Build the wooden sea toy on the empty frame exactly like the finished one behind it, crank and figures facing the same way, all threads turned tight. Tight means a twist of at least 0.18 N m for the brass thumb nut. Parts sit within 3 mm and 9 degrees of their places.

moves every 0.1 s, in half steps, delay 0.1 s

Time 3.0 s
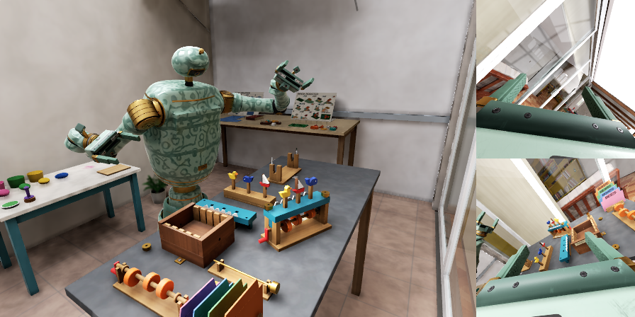C518 R405557471594509466465541416110e344581556 L562505524530474408418444489110e555547638

L600644550560450519500e492510526
L578644559563458517500e491508524
L558640566563468517500e491506524
L541630571563474515500e493506519
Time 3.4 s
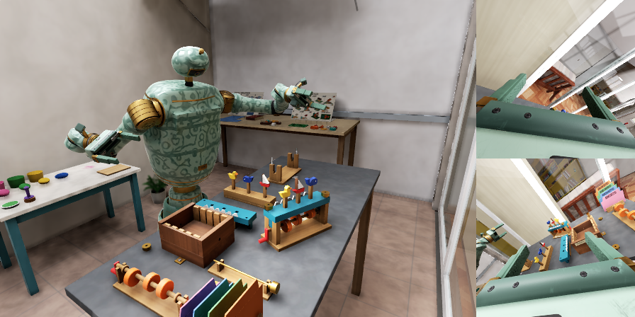C518 R405557471594509466465541416110e344581556 L580531533558511419434448446110e553550644

L527616573561480513500e494504517
L515602573558488511500e494504515
L508586568552492510500e494504513
L501572563546496511500e496502511
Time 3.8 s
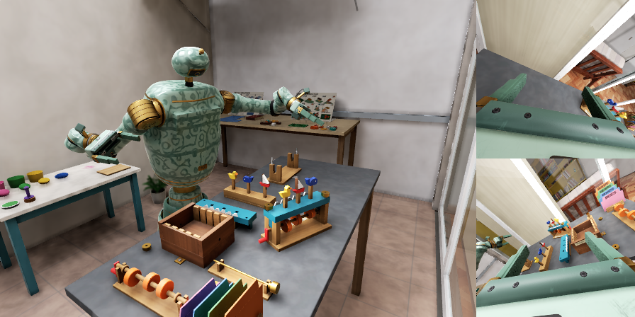C518 R405557471594509466465541416110e344581556 L587558549565550444448475418110e551551648

L498560555540498510500e497500507
L497546545533500507500e497502507
L495532535525500504500e497500505
L496522525517500506500e499500504
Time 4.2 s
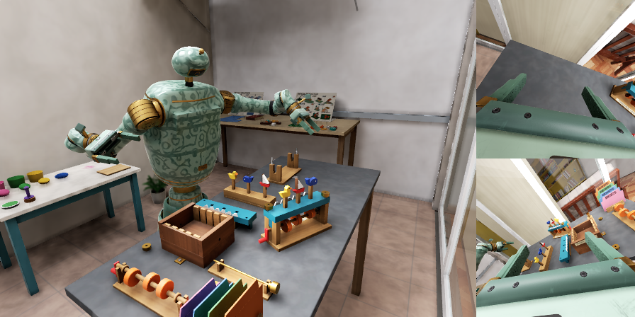C518 R405557471594509466465541416110e344581556 L586569560563567460450495413110e550551651

L498514514510500502500
L499506506
L498500502502500500500
hold
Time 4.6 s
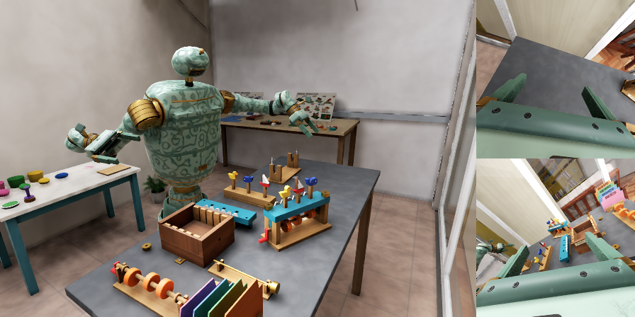C518 R405557471594509466465541416110e344581556 L586572563562570465450500413110e550552651

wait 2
R500498500
R500494500501500496500
R502488498503498491500
R503482495502498488500e497500490
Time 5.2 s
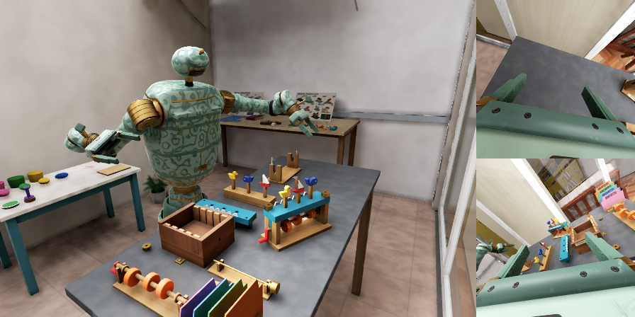C518 R405556471594508466466541416110e344581556 L586572563562571465450500413110e550551651

R503476493504496483500e494500487
R503472491507496479500e494500485
R502464490508494474500e495504479
R502460488510494470500e496506476
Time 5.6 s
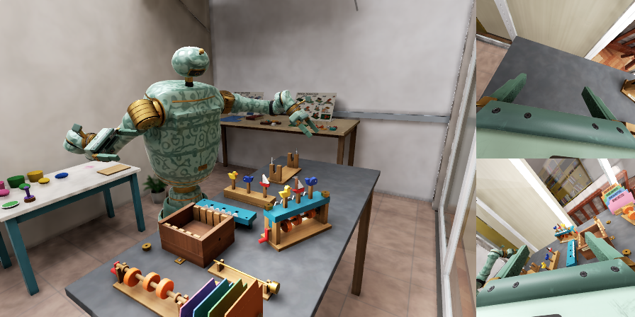C518 R406552470595498468473548416110e343582553 L586572563562571465450500413110e550551651

R500454484511492466500e496508472
R497450478515492463500e493506469
R492448473518492459500e495506464
R489446469522490456500e495508464
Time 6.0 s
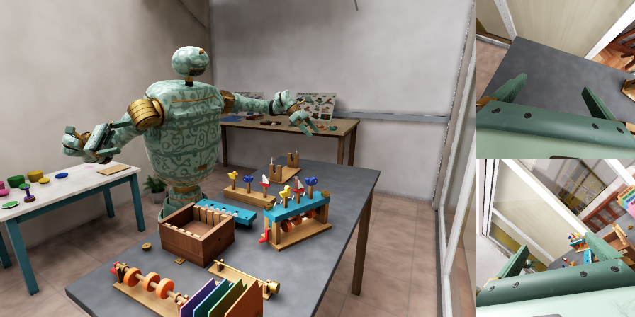C518 R406544467594481472488557419110e341583547 L586572563562571465450500413110e550551651

R484444464525488454500e496506458
R479444457527488451500e495504454
R476448447533486451500e497504450
R474452437537486450500e499504450
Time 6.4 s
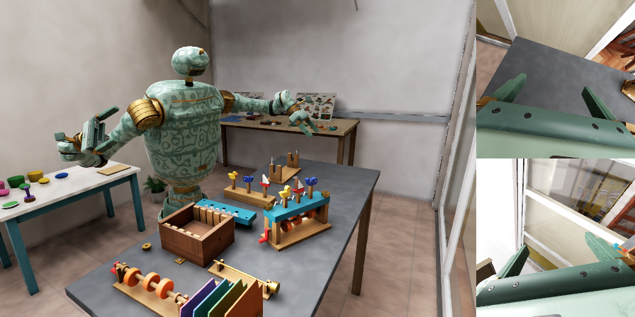C518 R403531459585453475519571432110e340584539 L586572563562571465450500413110e550551651

R471458429541484449500e499502450
R470466420545482449500e500500443
R474476409551478448500e499498441
R491486400559470447500e504498433
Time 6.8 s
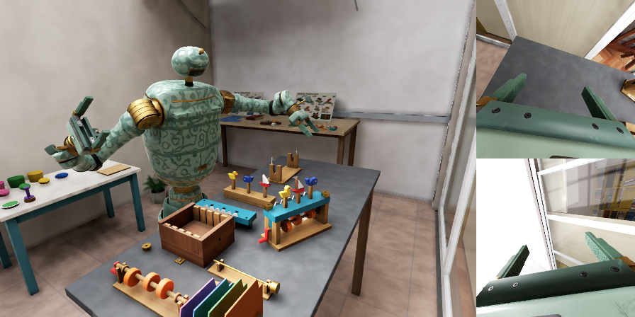C518 R397522444568434468552574458110e339584527 L586572563562571465450500413110e550551651

R526502393566452444500e515498411
R580514387565440448500e531500384
R634518393552450470500e547496366
R668514408536466497500e555484364
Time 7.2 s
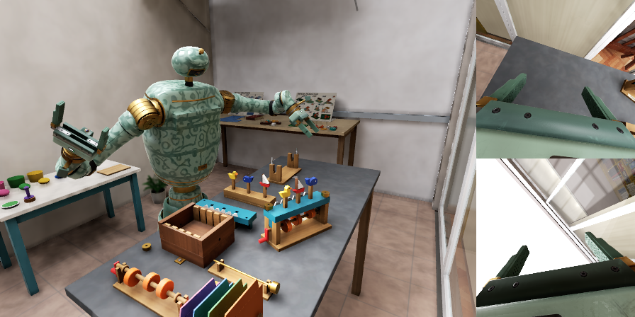C518 R400521425554428457581559503110e342583508 L586572563562570465450500413110e550551651

R676508431516486524500e558470376
R661500456487512548500e558468398
R638490473455538567500e557474419
R616482481433554577500e552474431
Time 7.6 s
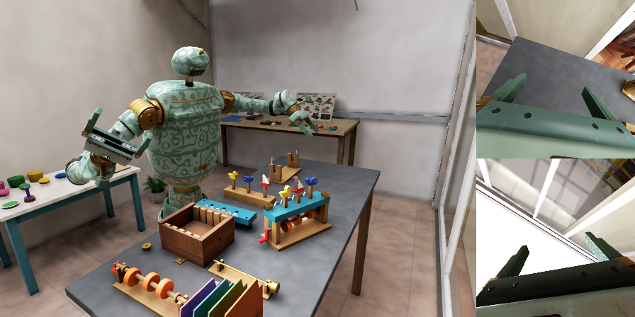C518 R437523406566440455574562526110e354578483 L586572563562571465451500413110e550551651

R600472479421560581500
R581464476419562581500
R563472460433560577500e545458449
R545510439478548558500e545470461
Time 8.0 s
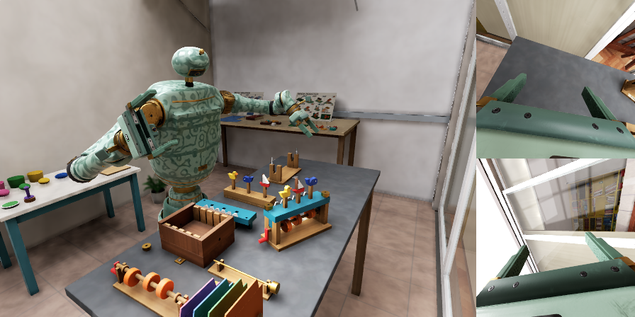C518 R458518401576456452528589463110e365572469 L586572563562571465451500413110e550552651

R537554424528534538500e548482469
R533580426554528524500e552486470
R530588445558524524500e550486472
R525584462554524526500e549480475
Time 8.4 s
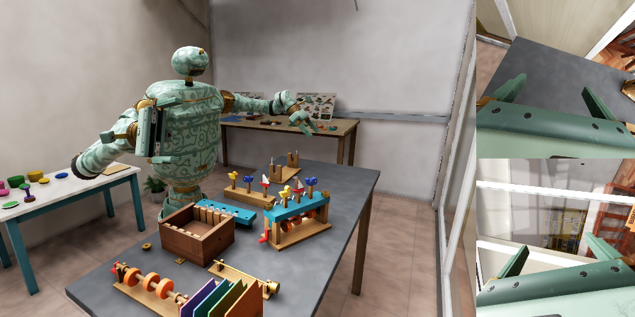C518 R466526386570485430489594468110e375567462 L586572563562571465450500413110e550551651

R519576475551524529500e549474475
R510568486547524531500e549470476
R501558496541524532500e545468479
R492544501534524535500e543464479
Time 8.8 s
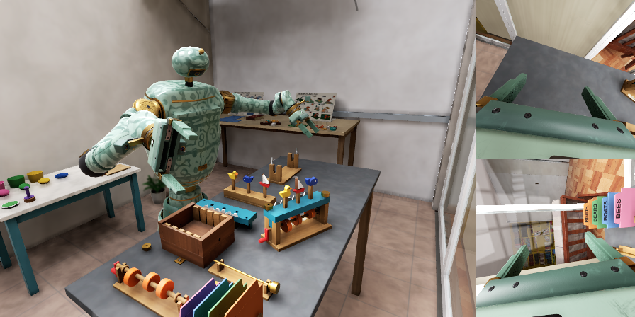C518 R470543380556525421469595508110e385563457 L586572563562571465451500413110e550551651

R483532507530524536500e540462482
R473518508524524537500e538460484
R465504511520522537500e534458487
R461492512516522536500e531458489
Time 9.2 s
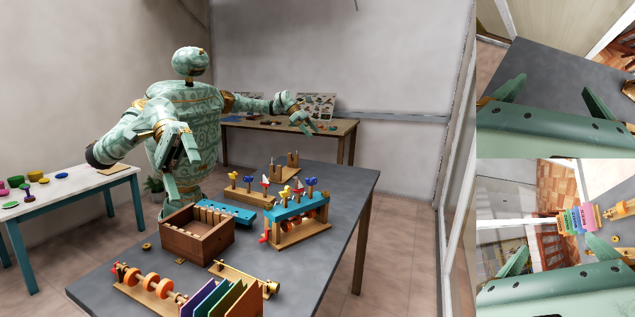C518 R468550381536552422453582533110e393555453 L586572563562571465450500413110e550551651

R457480510510522537500e529456490
R455470509505522536500e525456492
R453464507503520534500e523458494
R453456507501520532500e520458497
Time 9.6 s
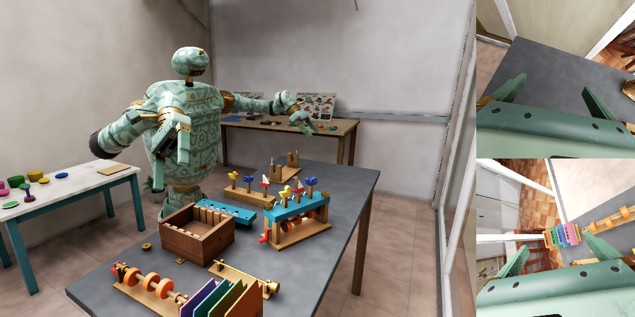C518 R459548383505566425439562550110e398546451 L586572563562571465450500413110e550552651

R453450507499518531500e518460497
R456450507498516529500e514462498
R463462508500512530500e512470500
R477492509507504535500e518476499
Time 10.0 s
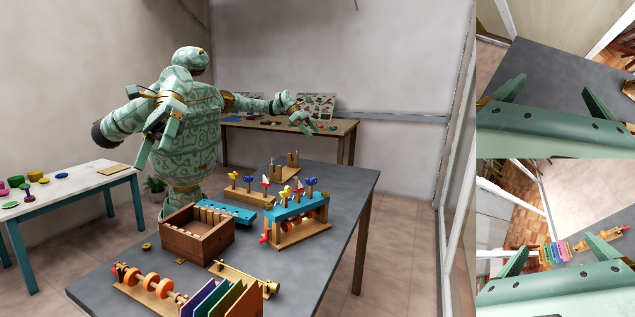C518 R450539385481564426434548558110e402538450 L586572563562571465450500413110e550551651

R500534512516494536500e514492502
R515570516523486533500e516504500
R519582517527484530500e514512502
R513576518526486524500e514512500
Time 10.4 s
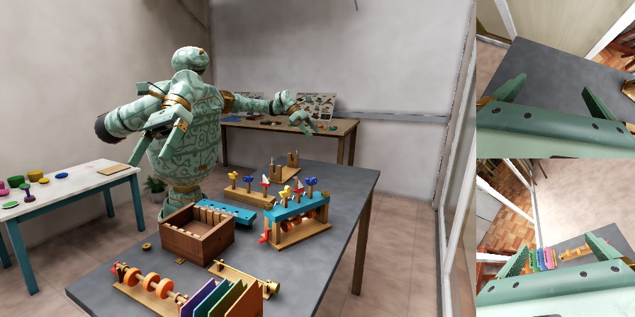C518 R448542387468564430425528560110e405535450 L586572563562571465450500413110e550551651

R508560515521488519500e510508500
R506544513516492514500
R503528510511494508500
R501516506
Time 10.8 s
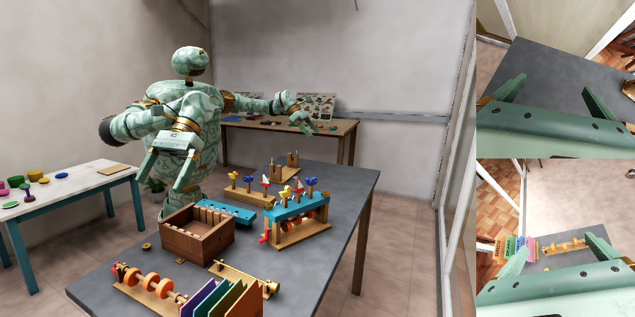C518 R451557390463570439416503555110e407537451 L586572563562571465450500413110e550551651

hold
R498500500500500500500
hold
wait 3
R498496502
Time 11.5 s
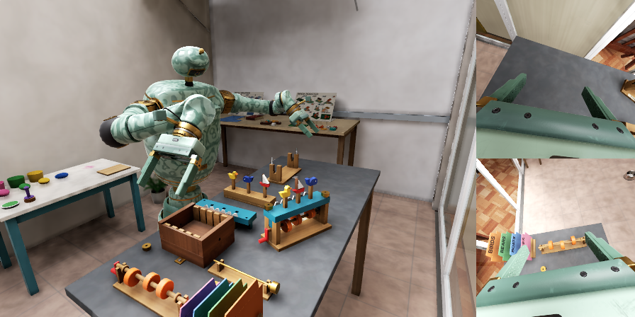C518 R451559391462571440415500553110e407538451 L586572563562571465450500413110e550551651

hold
hold
hold
R498524500500500500489
R496552499500500500471
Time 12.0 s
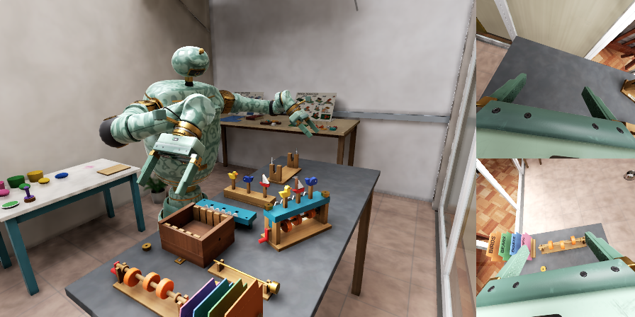C518 R451559391462571440415500553110e407538451 L586572563562571465450500413110e550551651

R496580499
R496594499500502500481
R494602499
R494604499500500498483
